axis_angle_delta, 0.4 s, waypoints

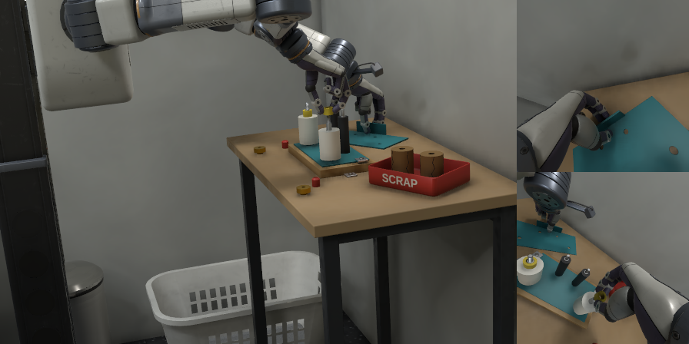R 546 -51 145, 2 2 -100, 100 1 2, 13, tips 15 32 124, 23 59 125, 5 61 125, -10 43 56, -22 42 51. L 742 207 21, 0 0 -100, -84 -55 0, 21, tips 15 -29 125, 23 -65 126, 6 -65 126, -10 -40 66, -21 -39 60. Base. Camera -4 -1795 540, 21 94 -28, 97 -24 -8

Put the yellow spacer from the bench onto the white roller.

right position: 0.0 0.0 -2.2; gripper: 0.0; thumb: 0.1 1.0 -0.3; index: -0.1 -0.7 -0.2; middle: 0.0 -0.5 -0.2; ring: 0.0 0.0 0.0; little: 0.1 -0.1 0.1
left position: 0.0 0.0 0.0; gripper: 2.2; thumb: 0.0 0.0 0.0; index: 0.1 0.0 0.0; middle: 0.0 0.0 0.0; ring: 0.0 0.0 0.0; little: 0.0 0.0 0.0
base: 0.0 0.0 0.0
